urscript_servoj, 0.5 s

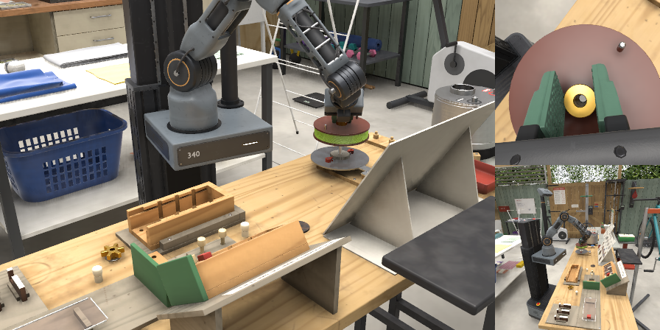R joints -33 33 103 43 72 40, 331 323 148, -60 39 -70, 53 85 1, 28. Torso joints 500. Base. Camera 1475 -488 630, -83 38 -41, 43 90 -2
servoj([-0.5786, 0.5747, 1.8052, 0.7541, 1.2596, 0.7053])
rq_move(179)
set_torso([0.500])
set_base([0.000, 0.000, 0.0000])

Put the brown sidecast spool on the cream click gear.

servoj([-0.5790, 0.6740, 1.8190, 0.7836, 1.1655, 0.6269])
rq_move(251)
set_base([0.000, 0.000, -0.0004])
